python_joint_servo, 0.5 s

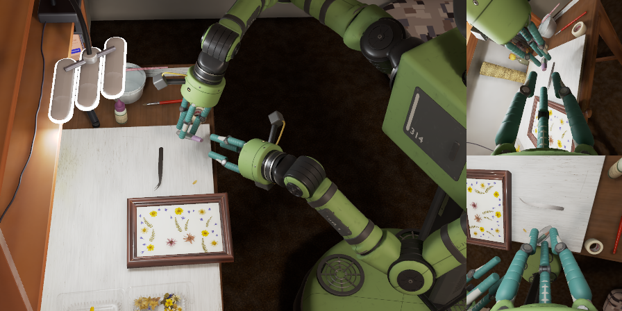R joints 52 86 -47 119 -102 76 25, 452 -391 109, 39 0 -92, 12 -99 5, 23. L joints 35 -12 -52 95 35 -55 141, 429 -295 132, 27 -90 -34, -88 -8 -47, 30. Torso joints 616. Camera 984 539 1346, -36 -51 -78, -83 56 2
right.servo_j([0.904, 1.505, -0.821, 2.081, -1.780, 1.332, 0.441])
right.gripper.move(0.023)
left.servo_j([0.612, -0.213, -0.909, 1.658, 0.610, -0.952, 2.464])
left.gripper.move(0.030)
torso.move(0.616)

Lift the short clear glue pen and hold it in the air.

right.servo_j([0.905, 1.503, -0.820, 2.080, -1.779, 1.333, 0.442])
right.gripper.move(0.000)
left.servo_j([0.636, -0.237, -0.931, 1.585, 0.612, -0.903, 2.466])
